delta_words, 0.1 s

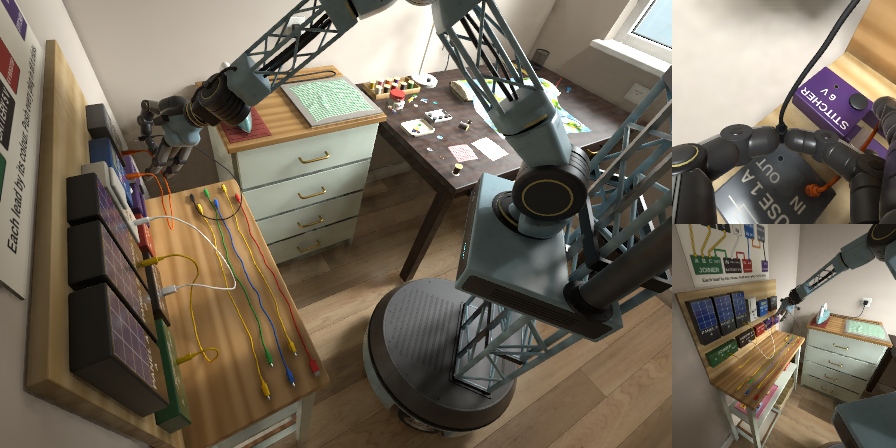R -427 526 709, -82 54 17, 34 70 -63, 4, tips 0 -17 159, 30 93 177, 0 10 162, -30 94 177. Base. Camera 1519, 8 75 66, 99 -10 0

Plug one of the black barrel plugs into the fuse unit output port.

R left 1 up 1 near 1 tipaway 0 close 4t500508496i500500500m500487493r500500500 B500500500
